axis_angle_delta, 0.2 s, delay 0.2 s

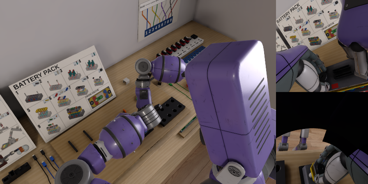R 480 -111 118, 0 0 -100, -74 67 0, 27, tips 15 26 125, 24 68 125, 6 68 125, -10 40 66. L 479 12 119, 0 0 -100, -97 -24 0, 27, tips 15 -26 124, 23 -68 125, 7 -68 126, -10 -40 66. Base. Camera 108 333 889, 47 -49 -73, -70 -71 3

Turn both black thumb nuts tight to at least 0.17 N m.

right position: 0.1 0.0 0.0; rotation: -0.57 -0.24 -0.78 0.1; gripper: 1.6; thumb: 0.0 0.6 -0.1; index: 0.0 -0.4 0.0; middle: 0.0 -0.5 0.0; ring: 0.0 0.0 0.0
left position: -0.1 0.1 0.0; rotation: 0.55 0.48 -0.68 0.1; gripper: 1.7; thumb: 0.0 -0.4 0.0; index: 0.0 0.6 0.0; middle: 0.0 0.6 0.0; ring: 0.0 0.0 0.0
base: 0.0 0.0 0.0
